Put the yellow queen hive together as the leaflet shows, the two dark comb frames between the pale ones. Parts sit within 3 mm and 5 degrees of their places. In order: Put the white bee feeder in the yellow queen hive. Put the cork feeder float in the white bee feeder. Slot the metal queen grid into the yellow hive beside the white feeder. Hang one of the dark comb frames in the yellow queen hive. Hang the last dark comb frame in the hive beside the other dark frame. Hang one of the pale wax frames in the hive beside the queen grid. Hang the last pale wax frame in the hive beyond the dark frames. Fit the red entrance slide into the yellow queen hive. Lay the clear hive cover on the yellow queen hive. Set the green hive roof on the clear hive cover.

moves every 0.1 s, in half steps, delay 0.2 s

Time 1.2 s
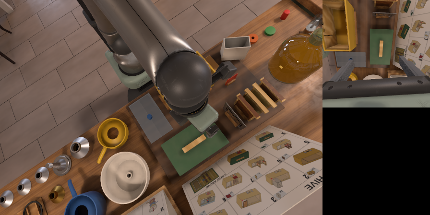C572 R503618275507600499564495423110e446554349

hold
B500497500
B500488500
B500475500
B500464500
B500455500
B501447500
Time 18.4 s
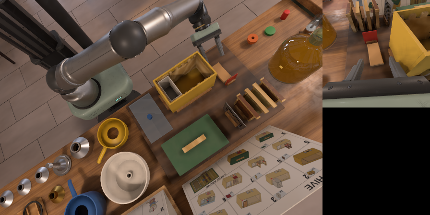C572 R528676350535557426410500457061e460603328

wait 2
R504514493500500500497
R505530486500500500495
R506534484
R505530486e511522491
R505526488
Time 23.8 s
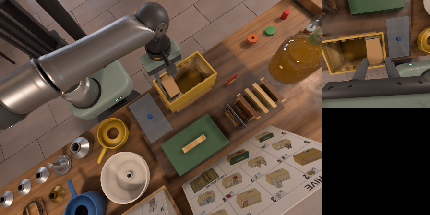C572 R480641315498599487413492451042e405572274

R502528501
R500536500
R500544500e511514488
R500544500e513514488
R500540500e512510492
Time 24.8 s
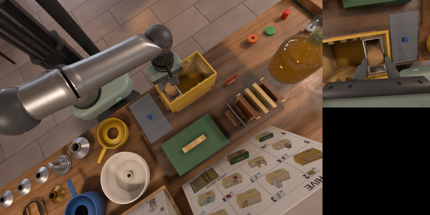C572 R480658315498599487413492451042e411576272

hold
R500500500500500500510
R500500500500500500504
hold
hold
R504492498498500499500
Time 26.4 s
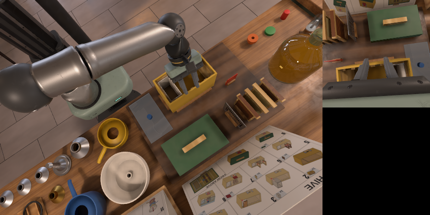C572 R506652306525586456413500450032e420573284

R573496474473498476500
R572498473472496478497
R566502473473496479500
R561506473479498481500
R551512473483498485500
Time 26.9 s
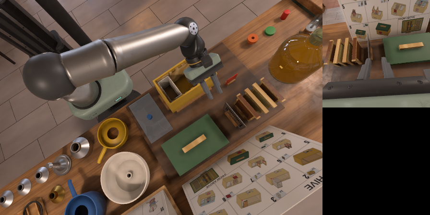C572 R526651299543565437415505447026e431578291

R538516475489498491500e527526494
R522516482
R511512488498500499500
hold
hold
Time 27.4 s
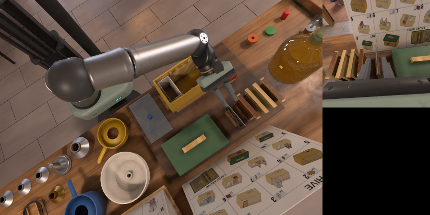C572 R535655293547556432416506446026e437583290

hold
R505508491501500498496
R512518484501500498492
R516528476
R520530475498500499500
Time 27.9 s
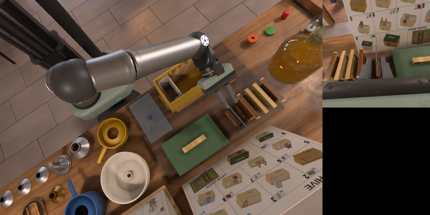C572 R536657291548556432416507446018e438585289

R517526475
R513520482
R509514487
R506512490
R504506495
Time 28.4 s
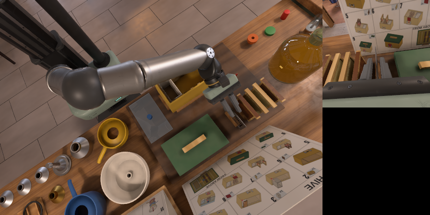C572 R540663286548555432416507446018e441589287

hold
hold
R500500500500500500482
hold
hold
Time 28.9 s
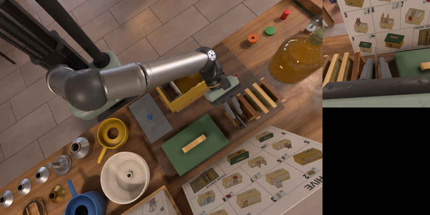C572 R541664285548555432416507446013e442590287

hold
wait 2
R498482499
R497462497
R496444499
R497430500
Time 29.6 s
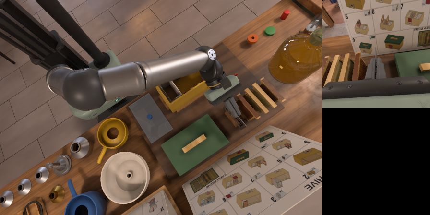C572 R540660285548555432416507446002e440588287

R488416508e465464506
R477408514e458458508
R458418527499500502500
R440434538
R426454547497500503500
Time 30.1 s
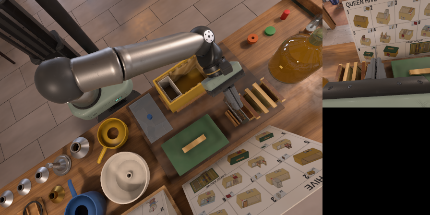C572 R535638288548555432416507446002e429577290

R418472551
R416484554499500504500
R414490552e444462533
R413492554499502504500e444464536
R414492552e443466543
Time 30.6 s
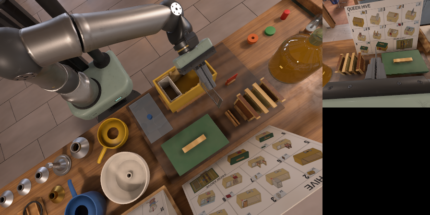C572 R512630302547555432416504445002e413563299

R421496550497500503500
R429502544497500503500
R444510536
R459516525500502503500
R477520514
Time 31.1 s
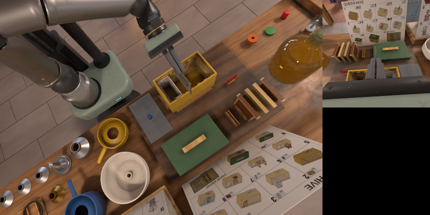C572 R492629315546555430416501445002e398555312

R492518506
R499512502
hold
hold
hold
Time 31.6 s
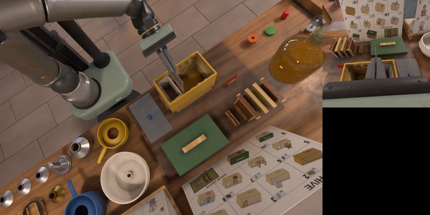C572 R489633317545556430416500446002e399556312

R500508497500498500500
R500516497
R501518498
R500520500
R500522500
R500522500
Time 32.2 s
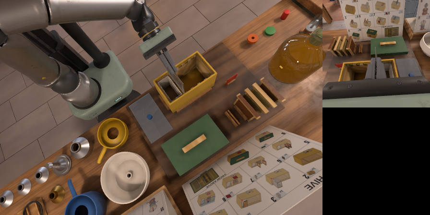C572 R489636317545556430416500445002e401556311

R500534500e533514481
R500546500e545520476
R500554500
R499556502
R500552500
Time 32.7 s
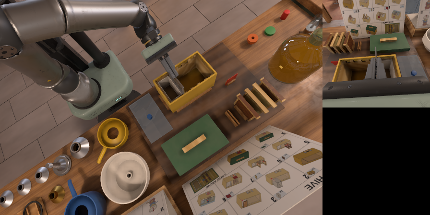C572 R489646317545556430416500445002e411561306

R500544500
R500532500
R500520500
hold
R500502500
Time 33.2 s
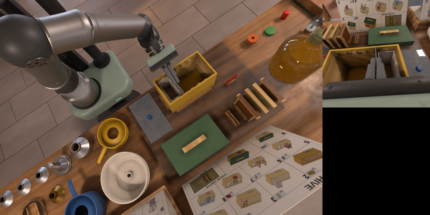C572 R489658317545556430416500445002e421566304

hold
hold
R500500500500500500510
hold
R500496500
R500482500
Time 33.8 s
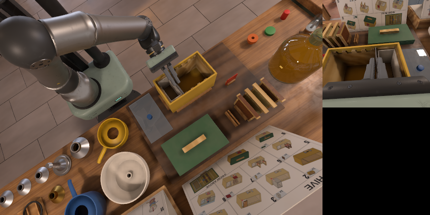C572 R489659317545556430416500445012e421566304

R500468500e475486502
R506464500
R517468496500500500503
R542480492
R567494487
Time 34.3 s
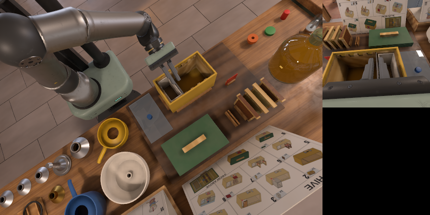C572 R490652317546556430416500445013e416563304

R587502483
R597504481500500500505
R601506479e564550482
R602506481e561552485
R601506479e558550492
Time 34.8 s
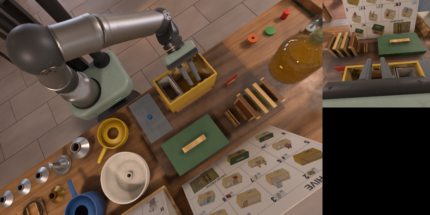C572 R511651312545556430416500446020e430573300

R599506481498498499504e555550498
R592510480
R581514478
R564516476
R545520476
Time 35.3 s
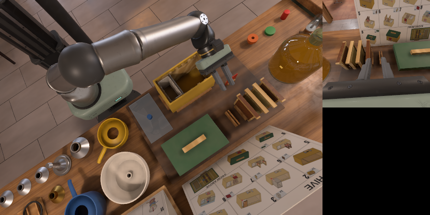C572 R538653307545556430416499446024e445587299

R527518481
R513514488
R505506494
hold
hold
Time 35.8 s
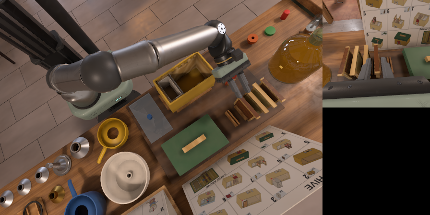C572 R547658302545555430416500445024e449592298

hold
R507510492
R512520484
R517528475
R519528472498502499497
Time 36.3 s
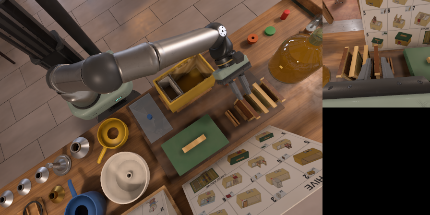C572 R549660300545555430416500445024e450594298

R517528475
R513520482
R508514485
R506512490
hold
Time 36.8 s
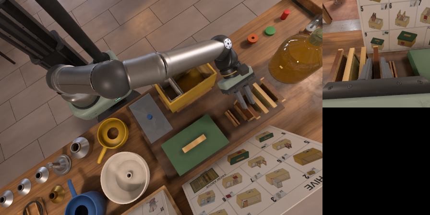C572 R553666294545555430416500446021e452599296

hold
R500500500501500498479
hold
hold
hold
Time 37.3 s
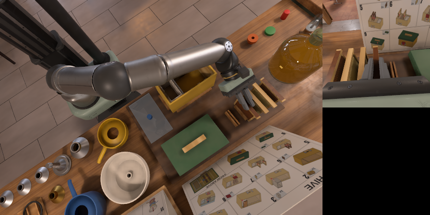C572 R553667293545555430416501446013e453599296

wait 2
R500482500
R500462500
R500442500
R497428500
R488414505
R474410514e466456502
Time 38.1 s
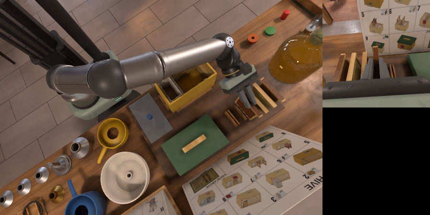C572 R553658293545555430416501446013e449594297

R455418527
R439434536
R425454546
R417472549
R411484550
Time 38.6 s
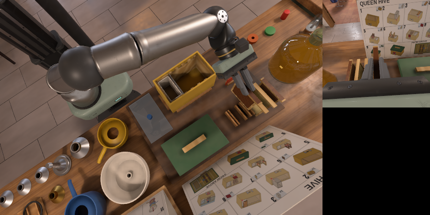C572 R541636300546555430416501446013e437579298

R410490551
R410494551e452462519
R411494552e453466520
R418496548
R428500543
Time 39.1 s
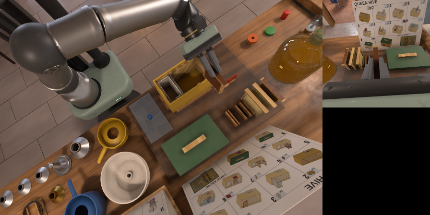C572 R517632314546555430416501445013e421566304

R441510533
R456518525
R477520514
R492518506
R499512502
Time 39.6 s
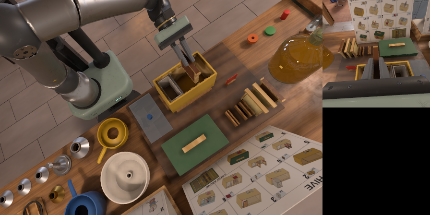C572 R500634324546555430416501446013e415562309

hold
hold
R500500500
R500504500
R498516499499500502500
R498532499
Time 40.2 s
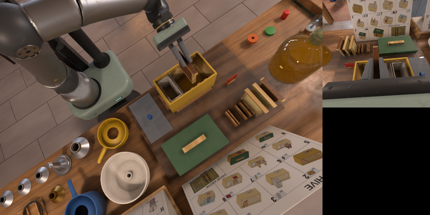C572 R500636324545555430416501446013e416562309

R500548500500498500500e533518489
R500558500e540524488
R501560498
R500554500
R500542500
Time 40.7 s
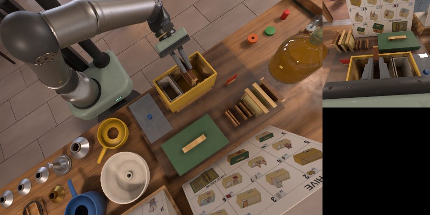C572 R500650324546555430416500445013e425568306

R499532502
R499526502
R500524500
R500520500
R500516500
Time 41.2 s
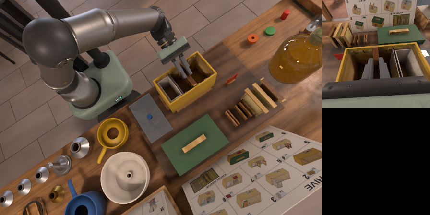C572 R500659324546555430416500445013e431572306

R500510500
hold
hold
R500500500500500500510
R500500500500500500504
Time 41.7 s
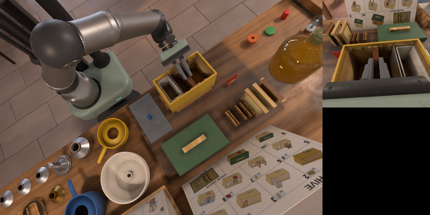C572 R500661324546555430416500445013e432573306

R500496500
R500482500
R500468500
R506464500e483488495
R517468499
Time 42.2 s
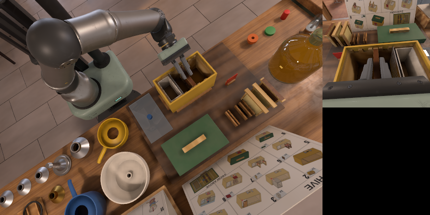C572 R500657324546555430416500445017e430571307

R542480497
R566488497500500500503
R583496496
R596500497
R602502496
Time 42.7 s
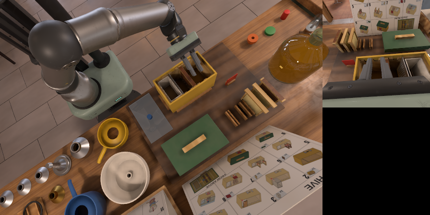C572 R513652323545555430416500446020e434575306

R603502495
R602500496e555556511
R603502498498498499504e553560515
R602502496
R600502495
